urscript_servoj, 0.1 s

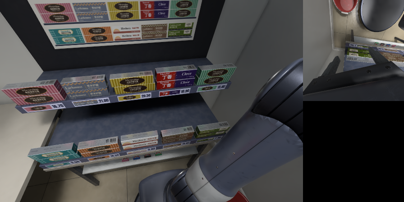R joints 67 21 94 10 65 -98, 246 -352 185, 16 5 -99, -44 90 -2, 93. Torso joints 433. Base. Head -10 46. Camera 20 138 694, 69 -12 -72, -17 -99 0
servoj([1.1767, 0.3595, 1.6408, 0.1832, 1.1347, -1.7072])
rq_move(40)
set_torso([0.433])
set_base([0.000, 0.000, 0.0000])
set_head([-0.1705, 0.7992])

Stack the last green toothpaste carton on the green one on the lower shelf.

servoj([1.2786, 0.3428, 1.6328, 0.2004, 1.1435, -1.5059])
rq_move(1)
